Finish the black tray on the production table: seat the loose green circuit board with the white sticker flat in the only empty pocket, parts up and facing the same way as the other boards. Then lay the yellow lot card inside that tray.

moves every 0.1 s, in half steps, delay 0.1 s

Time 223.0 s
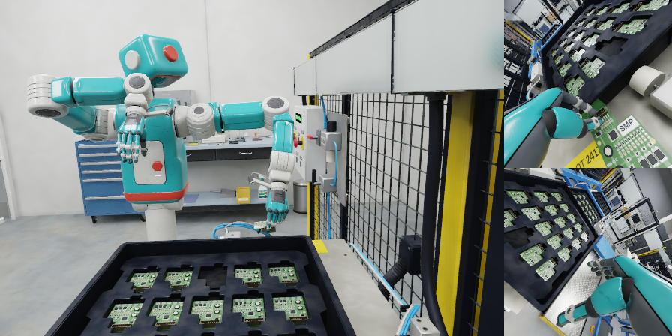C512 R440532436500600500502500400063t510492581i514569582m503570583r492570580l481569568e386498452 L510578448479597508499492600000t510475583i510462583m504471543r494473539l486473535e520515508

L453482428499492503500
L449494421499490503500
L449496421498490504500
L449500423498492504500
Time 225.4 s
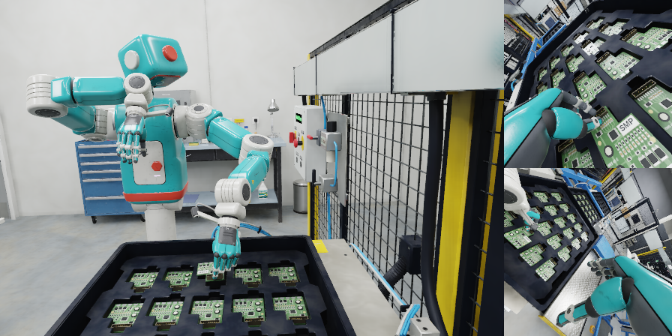C512 R440532436500600500502500400063t510492581i514569582m503570583r492570580l481569568e386498452 L483586404475597505489492599000t510475583i510462583m504471543r494473539l486473535e504538471

L499504505496516505500
L500506504
L499504505498504501500
L496506505
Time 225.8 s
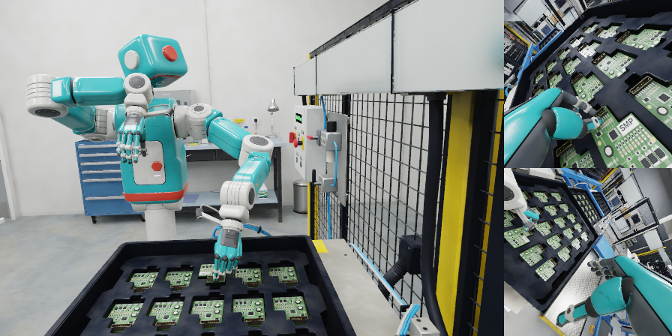C512 R441532436500600500502500400063t510492581i514569582m503570583r492570580l481569568e386498452 L483587405473596505497494600000t510475583i510462583m504471543r494473539l486473535e504538472

L496510505
L496510505
L498510504
L498508504
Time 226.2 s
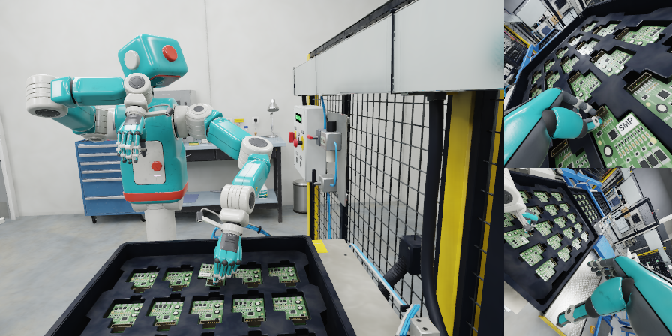C512 R440532436500600500502500400063t510492581i514569582m503570583r492570580l481569568e386498452 L483589405473596505497494600000t510475583i510461583m504471543r494473539l486473535e504539472

L498504504
hold
hold
L498500504
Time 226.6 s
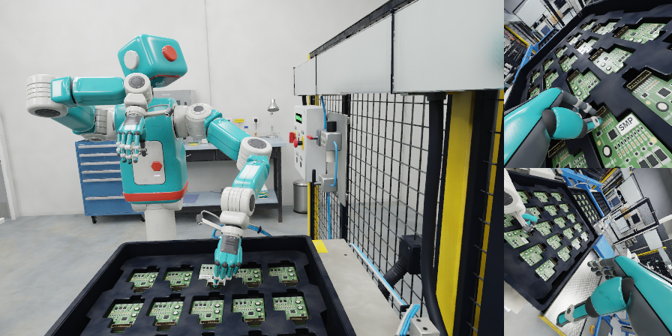C512 R440532436500600500502500400063t510492581i514569582m503570583r492570580l481569568e387498452 L483590405473596505497494600000t510475582i510461583m504471543r494473539l486473535e503540471

hold
hold
L498496504
L497494502
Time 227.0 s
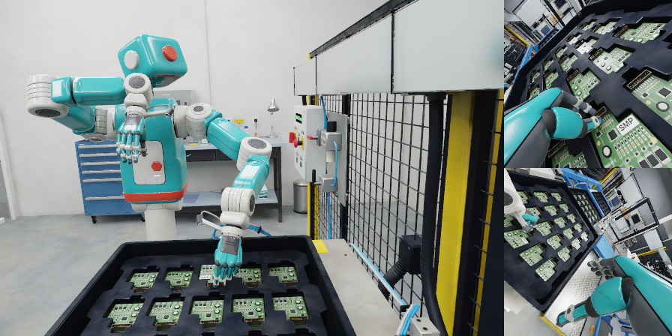C512 R441532436500600500502500400063t510492581i514569582m503570583r492570580l481569568e387498452 L483590405473596505497494600000t511475582i510461583m504471543r494473539l486473535e503540471

L497494502
L497496502
L497498502
hold
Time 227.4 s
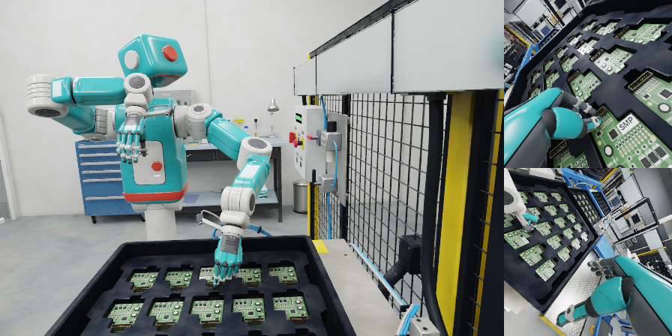C512 R441532436500600500502500400063t510492581i514569582m503570583r492570580l481569568e386498452 L483590404473596505497494600000t511475583i510461583m504471543r494473539l486473535e503540471

L498498504
hold
hold
L496500505495500499500
L496502505491500496500
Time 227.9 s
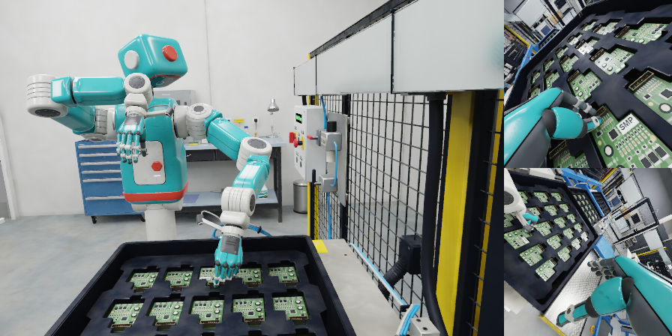C512 R440532436500600500502500400063t510492581i514569582m503570583r492570580l481569568e386498452 L483590404473596504497495600000t511475583i510461583m504471543r494473539l486473535e503540471

L497502506492500498500
hold
hold
hold
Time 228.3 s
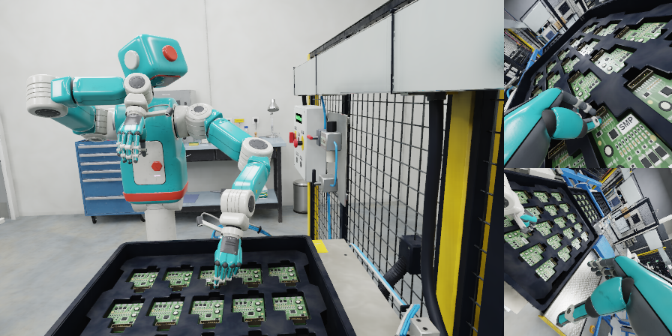C512 R440532436500600500502500400063t510492581i514569582m503570583r492570580l481569568e386498452 L483591404474597500497499600000t511475583i510461583m504471543r494473539l486473535e504541472

hold
Lt501496498i501505498
Lt501500500i500501500
Lt500502500i500498500
Lt500504500i500495500
Lt499506500i499494500m500500501r500500501l500500501
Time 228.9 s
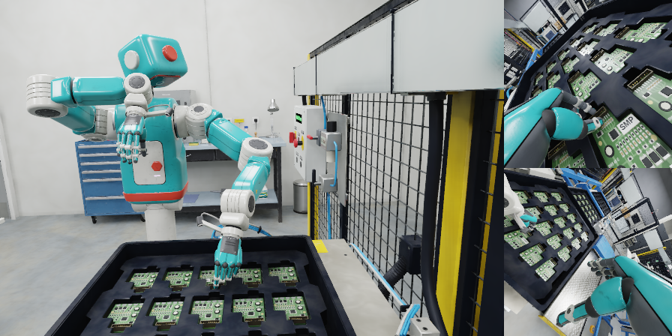C512 R440532436500600500502500400063t510492581i514569582m503570583r492570580l481569568e386498452 L483591404474597500497499600001t511477583i510460583m504471543r494473539l486473535e504541472

Li499497500m500499502l500501502
Lt500503500m500500503l500501503
Lt499501500i500501500r500500501
Lr500500501l500500502
Li500501500m500500501r500500501
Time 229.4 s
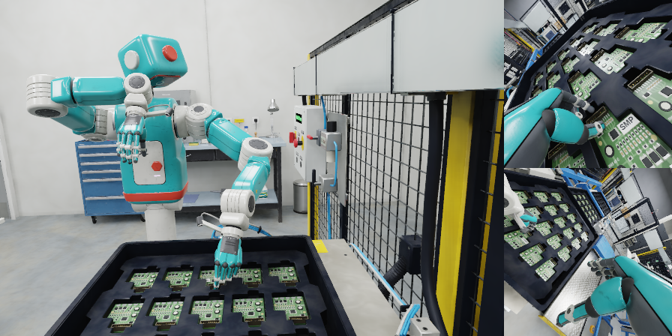C512 R440532436500600500502500400063t510492581i514569582m503570583r492570580l481569568e386498452 L483591404474597500497499600008t510482583i510456583m504471546r494473541l486474538e504540472

Lm500500501r500500501
Lt500499499m500500501r500500501l500500501
Lm500500501r500500501
L498496504m500500501r500500501
L498490504m500500501r500500501
L496482505m500500501r500501501
L496474505
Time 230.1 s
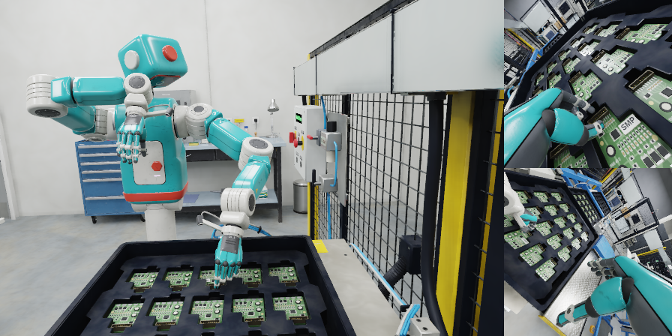C512 R440532436500600500502500400063t510492581i514569582m503570583r492570580l481569568e386498452 L483590404474597500497499600007t510481582i510457583m504471548r494473543l486474539e504540472

L497468502r500500501
L497466502
L496474505
L496486505
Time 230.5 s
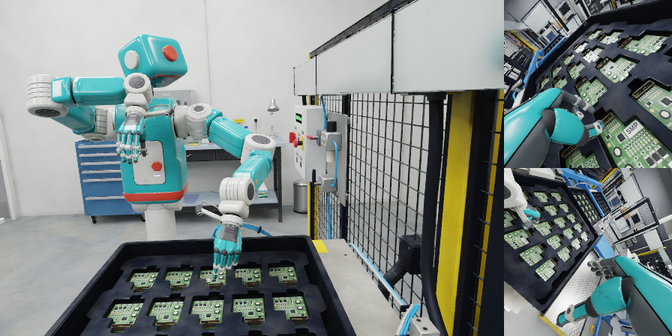C512 R440532436500600500502500400063t510492581i514569582m503570583r492570580l481569568e386498452 L483584404474597500497499600007t510481582i510457583m504471548r494473544l486474539e505538473

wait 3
L498498504t500501501i500499500m500500501
Lt500507502i500492501m499499508
Lt500516502i502484501m499494521
Lt500522500i504478500m498475531
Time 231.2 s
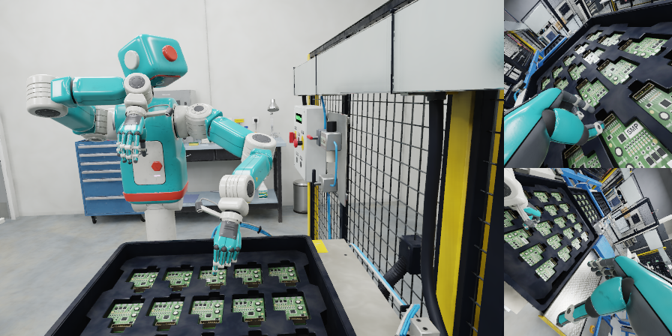C512 R440532436500600500502500400063t510492581i514569582m503570583r492570580l481569568e386498452 L483583404474597500497499600010t510482583i510455583m504471551r494473544l486474539e506537473

Lt500521498i504482498m500462526
Li504489498m501468513
Lm501479502
hold
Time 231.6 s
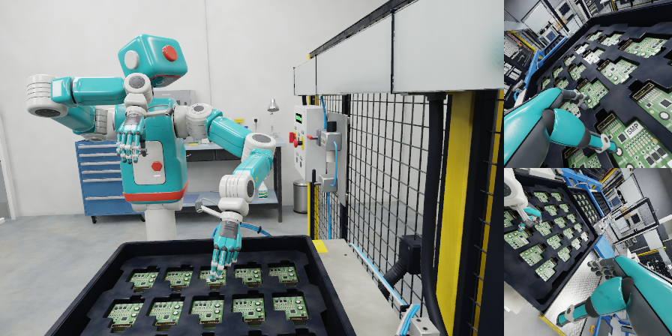C512 R440532436500600500502500400063t510492581i514569582m503570583r492570580l481569568e386498452 L483583404474597500497499600060t510506582i514432583m503438583r494473544l486474539e506537473

hold
L508460521498506492500
L520428539494512485500
L542438557491512484500
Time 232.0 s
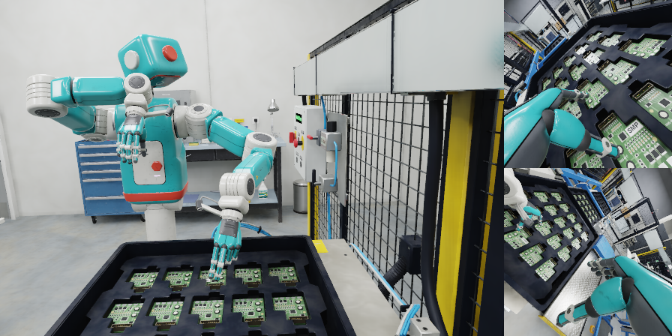C512 R440532436500600500502500400063t510492581i514569582m503570583r492570580l481569568e386498452 L484580405476597500499500600063t510508581i515431582m504430583r494473544l486474539e508536475

L560464567490508487500
L567484572492502491500
L570492573492498491500
L571496570492494491500
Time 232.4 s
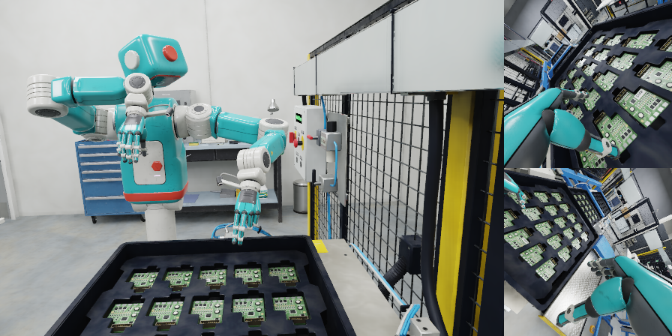C512 R441532436500600500502500400063t510492581i514569582m503570583r492570580l481569568e386498452 L496571418485599494505506600063t510508581i515431582m504430583r494473544l486474539e517527489

L571496570492490491500
L570496573492488491500
L568496574492486491500e499460558
L563504572492486491500
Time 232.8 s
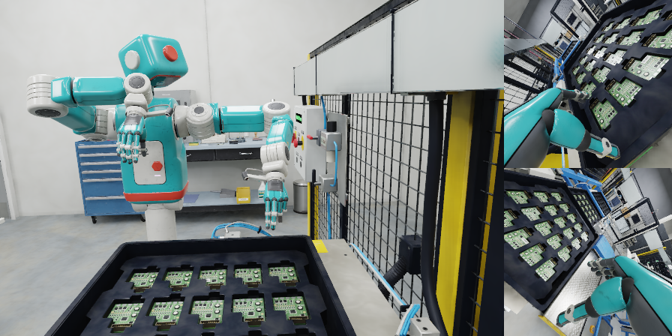C512 R440532436500600500502500400063t510492581i514569582m503570583r492570580l481569568e386498452 L513570433493599488499512599063t510508581i515431582m504430583r494473544l486474539e520517504

L555514570492488491500
L544524564493490492500
L534530559493494492500
L527534558493496492500
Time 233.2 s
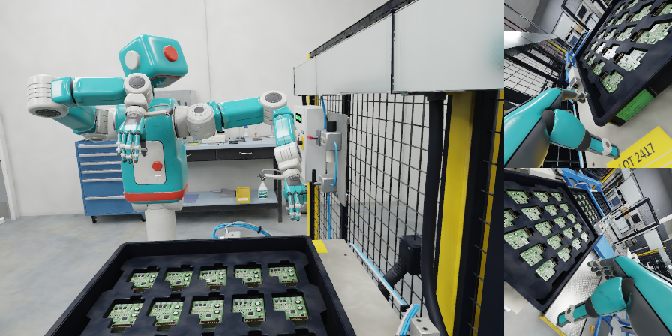C512 R440532436500600500502500400063t510492581i514569582m503570583r492570580l481569568e386498452 L526573447500598481491519598063t510508581i515431582m504430583r494473544l486474539e518511514

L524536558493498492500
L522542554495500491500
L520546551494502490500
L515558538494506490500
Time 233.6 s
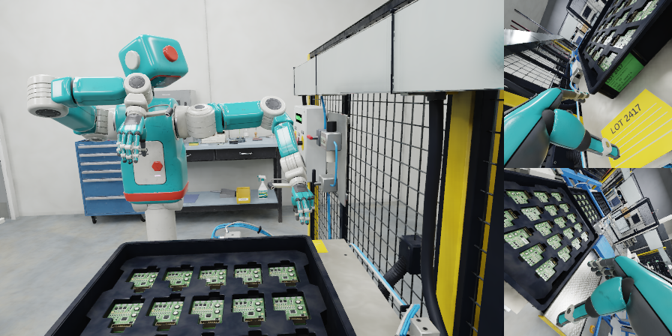C512 R440532436500600500502500400063t510492581i514569582m503570583r492570580l481569568e386498452 L532581459506597476491524597063t510508581i515431582m504430583r494473544l486474539e517516522

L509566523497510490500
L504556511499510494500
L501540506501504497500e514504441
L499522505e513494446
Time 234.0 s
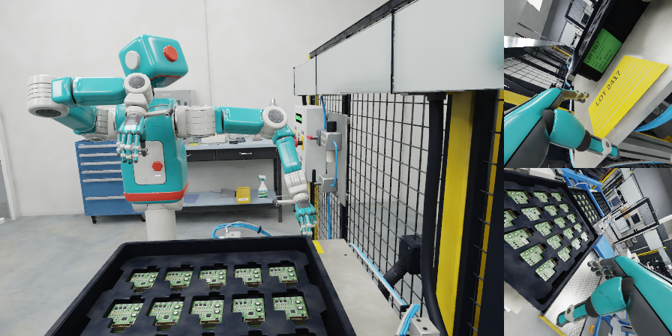C512 R441532436500600500502500400063t510492581i514569582m503570583r492570580l481569568e386498452 L535594464510596472498528596063t510508581i515431582m504430583r494473544l486474539e518523519

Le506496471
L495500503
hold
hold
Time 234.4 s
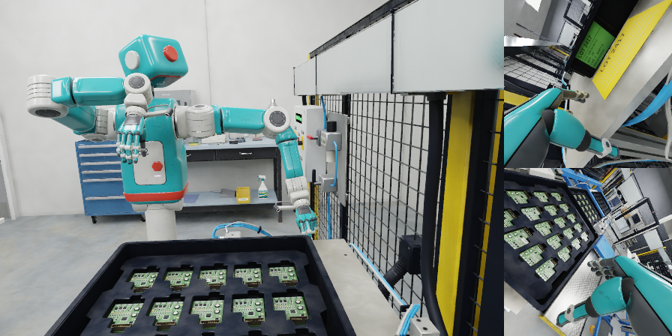C512 R440532436500600500502500400063t510492581i514569582m503570583r492570580l481569568e386498452 L536597464511596473498527596063t510508581i515431582m504430583r494473544l486474539e519522512

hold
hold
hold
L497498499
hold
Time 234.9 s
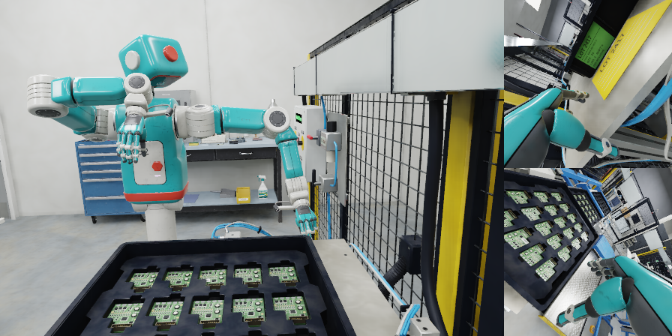C512 R440532436500600500502500400063t510492581i514569582m503570583r492570580l481569568e386498452 L536597464511596473498527596063t510508581i515431582m504430583r494473544l486474539e519522512

hold
hold
L485494497513500502500
L475488493523500503500
L474486492522500501500
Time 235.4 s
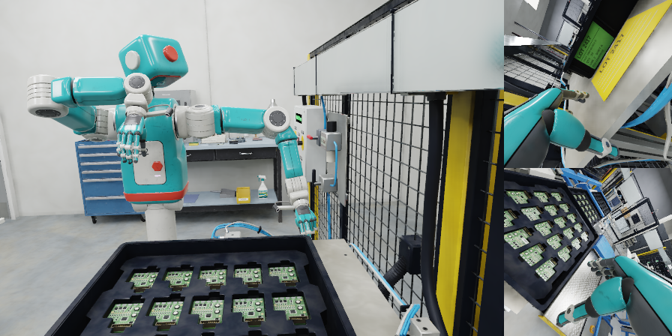C512 R441532436500600500502500400063t510492581i514569582m503570583r492570580l481569568e386498452 L535597464510597477498524597063t510508581i515431582m504430583r494473544l486474539e519522513

Re504502500 L477488492519500501500e501490497
Re504502500 L478490494516500500500e505480476
Re504500500 L473498493514500501500e506480466
L470506492510500501500e504494470
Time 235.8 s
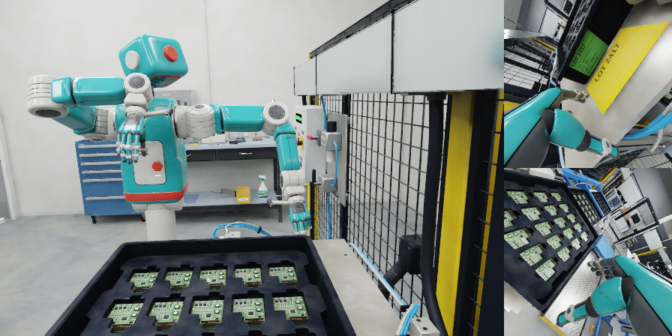C512 R440532436500600500502500400063t510492581i514569582m503570583r492570580l481569568e386499452 L530594462510599491498509600063t510508581i515431582m504430583r494473544l486474539e519519513

Re504498500 L475510496507500500500e503502477
L486510499
L494508501
L498504501
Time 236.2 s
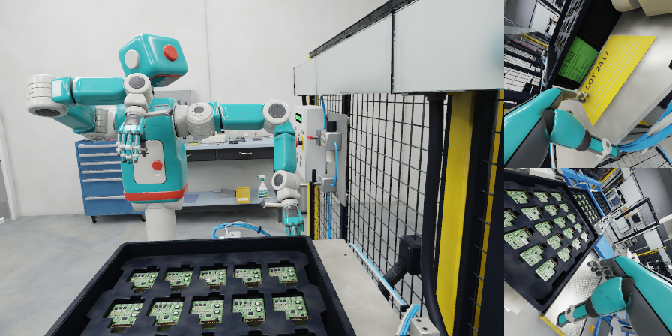C512 R440532436500600500502500400063t510492581i514569582m503570583r492570580l481569568e386498452 L526597461509600497498503600063t510508581i515431582m504430583r494473544l486474539e520518509

hold
hold
L512500505496500500500
L523502508493500500500m500501501
